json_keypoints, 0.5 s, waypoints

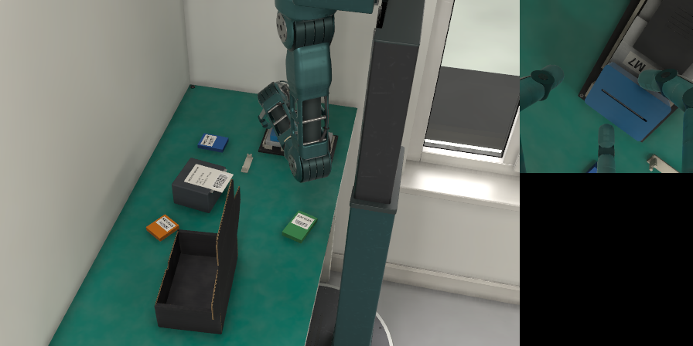R 184 -314 72, 0 -35 -94, 1 94 -35, 78, tips 0 -54 153, 38 22 154, -38 22 153. Base. Camera -121 1250 1340, 17 -71 -68, -97 -23 0
{"arm": {"points": [184.0, -271.7, 184.8, 183.3, -359.7, 89.6, 184.1, -267.7, 55.2], "thumb": [0.0, -54.2, 152.9], "index": [37.9, 21.9, 153.6], "middle": [-38.2, 22.1, 153.3]}, "base": [0.0, 0.0, 0.000]}

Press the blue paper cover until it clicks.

{"arm": {"points": [144.6, -276.3, 191.8, 143.3, -365.5, 96.8, 144.5, -270.2, 61.6], "thumb": [0.0, -49.3, 152.7], "index": [43.1, 25.4, 152.7], "middle": [-43.5, 24.6, 152.7]}, "base": [-0.1, 0.0, 0.000]}
